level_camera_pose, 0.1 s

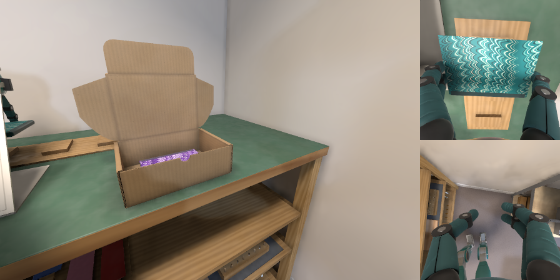R 384 94 59, 38 91 17, 64 -13 -76, 40, tips 0 -30 146, 12 28 146, -12 28 147. L -581 126 435, -8 100 -5, -50 0 87, 126, tips 0 80 143, 12 -81 142, -12 -81 142. Base. Head 46 20. Camera 1068, 0 35 94, 100 0 0
R596524265538591517564487424040t500500500i500500500m500500500 L355531359492600495450500587126t500500500i500500500m500500500 B500500500 E500500

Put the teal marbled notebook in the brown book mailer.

R596524265538591517564487424041 L366524361493600497459500591126t500477507i500516506m500520507
